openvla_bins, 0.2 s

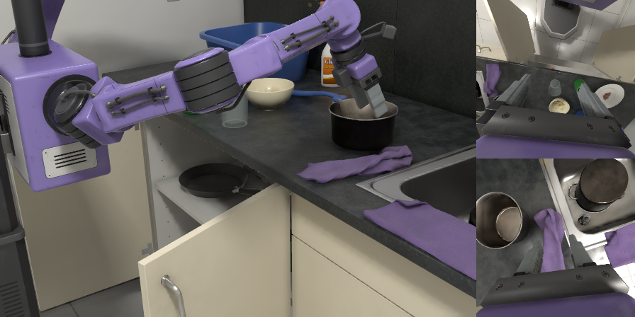R 278 -112 1283, 43 74 51, 38 36 -85, 52. L -173 -381 1418, 4 92 39, -53 -31 79, 94. Camera 941, -4 -92 -39

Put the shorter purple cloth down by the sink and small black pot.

done
